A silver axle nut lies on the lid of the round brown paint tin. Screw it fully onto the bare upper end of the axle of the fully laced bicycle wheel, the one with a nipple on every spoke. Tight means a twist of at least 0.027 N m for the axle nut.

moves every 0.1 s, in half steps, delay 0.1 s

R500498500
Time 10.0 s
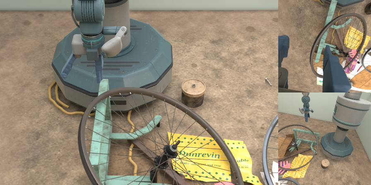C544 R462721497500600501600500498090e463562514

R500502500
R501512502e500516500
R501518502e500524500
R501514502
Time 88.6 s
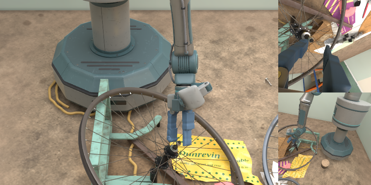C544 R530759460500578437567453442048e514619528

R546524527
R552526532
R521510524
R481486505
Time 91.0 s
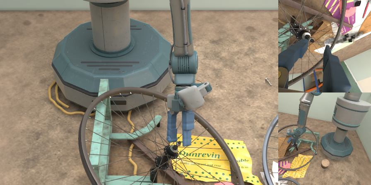C544 R530759460500578437567453442048e514619528

R546524527
R554526533
R523512523
R481488505
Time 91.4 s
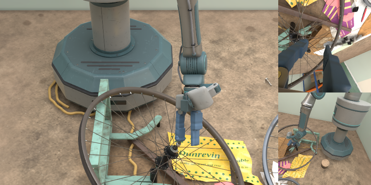C544 R537764466499578438567454442048e520624533

R455470479
R451468461
R465478470
hold
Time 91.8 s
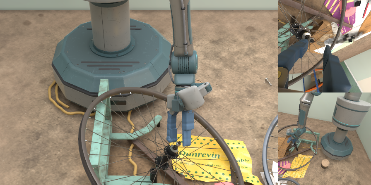C544 R529759460500578437567453442048e514618527

hold
hold
R516506504
R532518510
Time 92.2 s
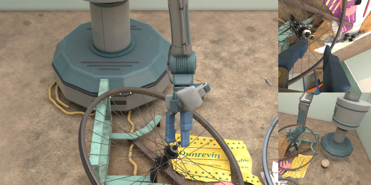C544 R530759460500578437567453442048e514619528

R546526525
R551526530
R522510521
R482488503
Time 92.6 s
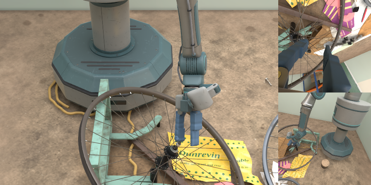C544 R537764466499578438567454442048e519624533

R455470477
R451468461
R481486474
R521508501
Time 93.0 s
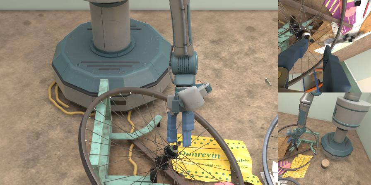C544 R530760460500578437567453442049e514619528

R546526527
R554526531
R524510521
R482486503
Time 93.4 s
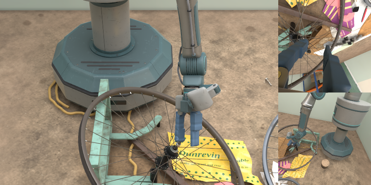C544 R537764465499578438567454442048e519624533

R453470479
R451470461
R481488476
R521508503
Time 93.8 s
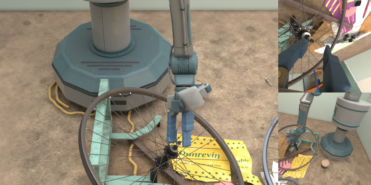C544 R530760460500578437567453442049e514620528

R548524527
R554526531
R522510521
R482490503
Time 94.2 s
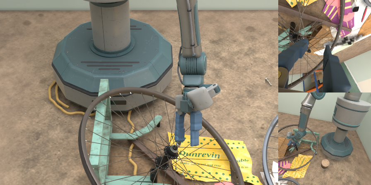C544 R537764465499578438567454442048e519624533

R455472479
R453468463
R481486476
R519508501
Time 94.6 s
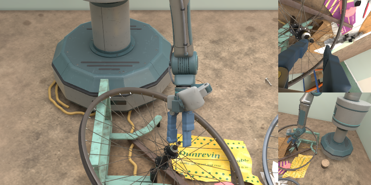C544 R530760460500578437567453442049e514619528

R546526527
R554528531
R522512521
R482490503
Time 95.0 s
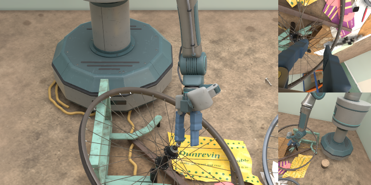C544 R537764465499578438567454442048e519624533

R455472479
R453470463
R481488476
R519508501
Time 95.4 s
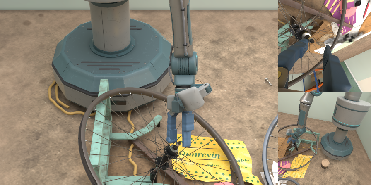C544 R529760460500578437567453442049e514620528

R548524527
R554526531
R522510521
R482488503
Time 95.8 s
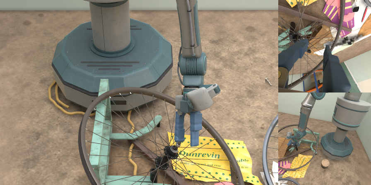C544 R537764465499578438567454442048e519624533

R455470479
R453470463
R481488476
R519508501
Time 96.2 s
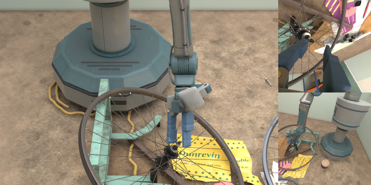C544 R529760460500578437567453442049e514620528

R546524527
R554526533
R523510523
R482490503
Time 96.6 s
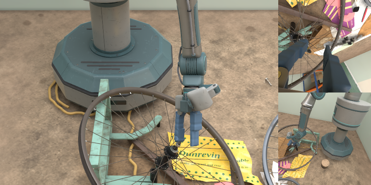C544 R537764465499578438567454442048e519624533

R455472479
R453470461
R483486473
R519508501
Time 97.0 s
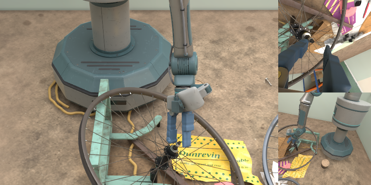C544 R529760460500578437567453442049e514620528

R546524527
R554528533
R524512523
R483488505
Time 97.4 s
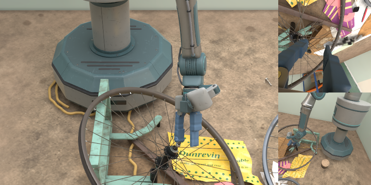C544 R537765465500578438567454442048e519625533

R453470479
R451470461
R483488473
R521508501
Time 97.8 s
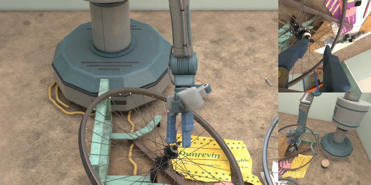C544 R529760460500578437567453442049e514620528

R548524527
R554526533
R524510521
R482488503
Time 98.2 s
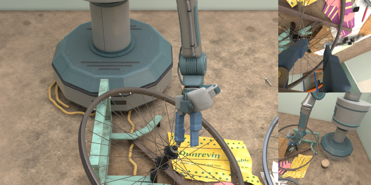C544 R537765465499578438567454442048e519625533

R455472479
R451470463
R481488476
R521508501
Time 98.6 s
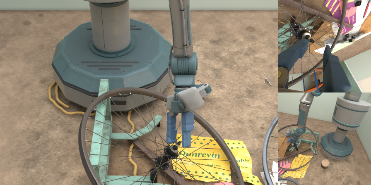C544 R529760460500578437567453442049e514620528

R546524527
R554526531
R523512523
R483488505
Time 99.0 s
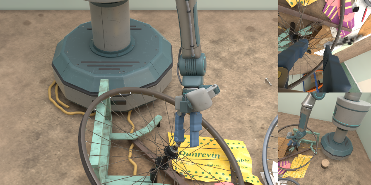C544 R537765465500578438567454442048e519625533

R453470479
R451470461
R483488475
R521508501
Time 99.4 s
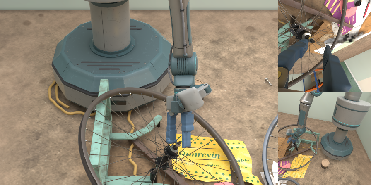C544 R529761460500578437567453442049e514620528

R548522525
R552526532
R523510523
R483488505
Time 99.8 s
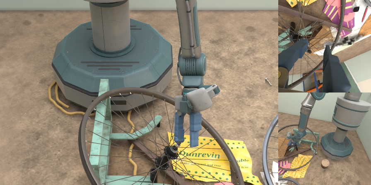C544 R537765465499578438567454442048e519625533

R455472479
R451468461
R465478470
hold
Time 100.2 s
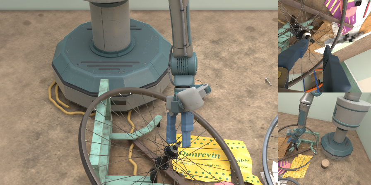C544 R528760460500578437567453442048e513619527

hold
hold
R516506506
R534514512
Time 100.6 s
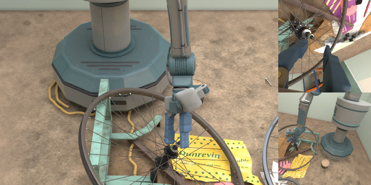C544 R529760460500578437567453442048e514620528

R548522525
R553526530
R522510521
R482488501
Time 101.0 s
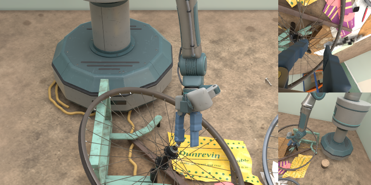C544 R537765465499578438567454442048e519625533

R453470477
R451470461
R483488475
R521508501
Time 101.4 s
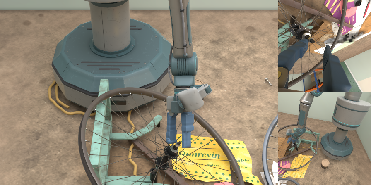C544 R529761460500578437567453442049e514620528

R548522525
R554526531
R524510521
R482488503
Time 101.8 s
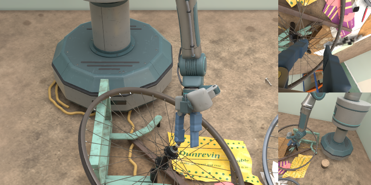C544 R537765465500578438567454442048e519625533

R453472479
R451470463
R483486475
R521508501
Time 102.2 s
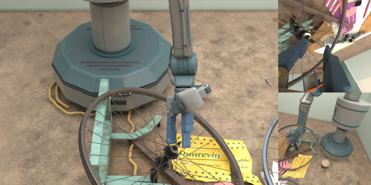C544 R529760460500578437567453442049e514620528

R546524525
R554526531
R524512521
R482488503
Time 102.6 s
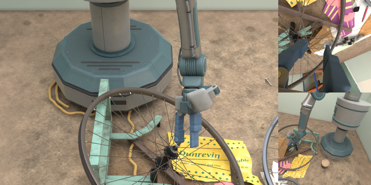C544 R537765465499578438567454442048e519625533

R453472479
R451468463
R483486475
R521508501
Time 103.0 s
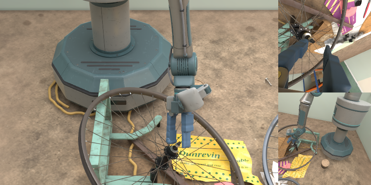C544 R529760460500578437567453442049e514620528

R546524525
R554528531
R524512523
R484490502
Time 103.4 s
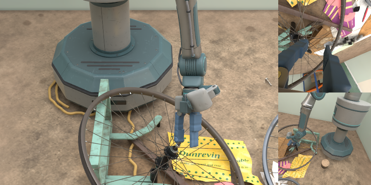C544 R537765465499578438567454442048e519625533

R455472479
R451470463
R481486476
R521508501
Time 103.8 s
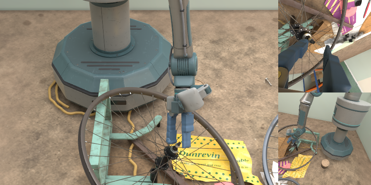C544 R529761460500578437567453442049e513621528

R548524525
R554528531
R523512523
R482488503
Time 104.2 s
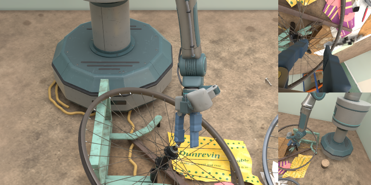C544 R537765465499578438567454442048e519625533

R453472479
R451470463
R483486475
R521508501
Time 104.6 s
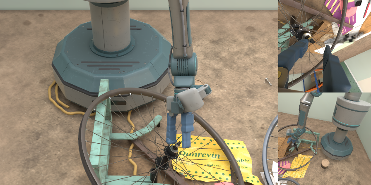C544 R529761460500578437567453442049e514621528

R546524525
R552526532
R524512521
R483488505
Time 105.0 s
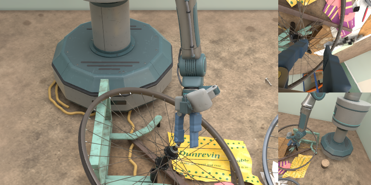C544 R537765465499578438567454442048e519625533

R455472479
R451470463
R483486475
R521508501
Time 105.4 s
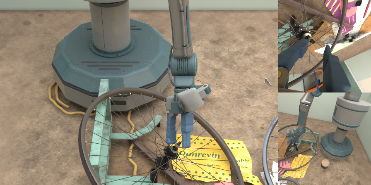C544 R529761460500578438567453442049e513621528

R546524525
R552526532
R524512523
R482490503
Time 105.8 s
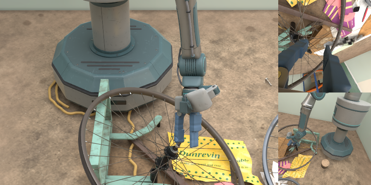C544 R537765465499578438567454442048e519625533

R453472479
R451470461
R483486475
R521508501
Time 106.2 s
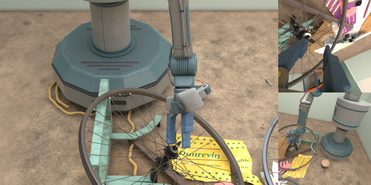C544 R529761460500578437567453442049e513621528

R548524525
R554528531
R523512523
R481488505
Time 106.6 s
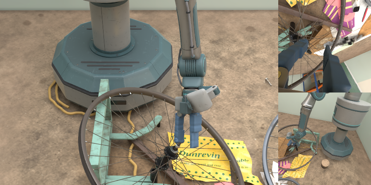C544 R537766465499578438567454442048e518626533

R455470479
R451470461
R483486475
R521508501
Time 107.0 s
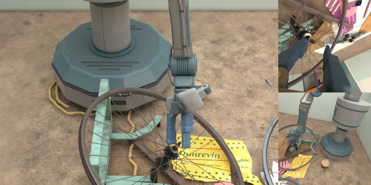C544 R529761460500578438567453442049e513621528

R546524525
R552526532
R524512521
R483490505
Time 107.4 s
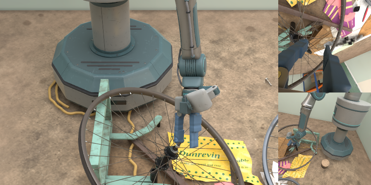C544 R536765465499578438567454442048e518626533

R455472479
R451470463
R483486475
R521508503
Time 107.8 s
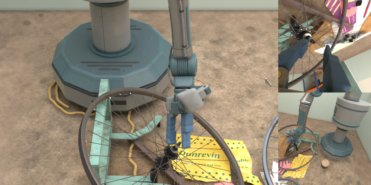C544 R529761460500578438567453442049e513621528

R546522525
R552526532
R522512521
R483488505
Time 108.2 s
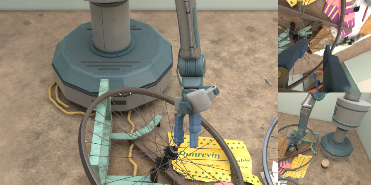C544 R536766465500578438567454442048e518626533

R455470479
R449468462
R465478470
hold
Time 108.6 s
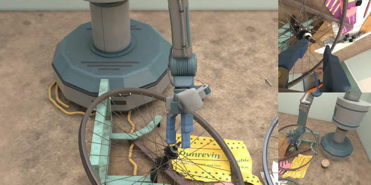C544 R528761459500578438567453442048e513620527

hold
hold
R502498501
R516506504
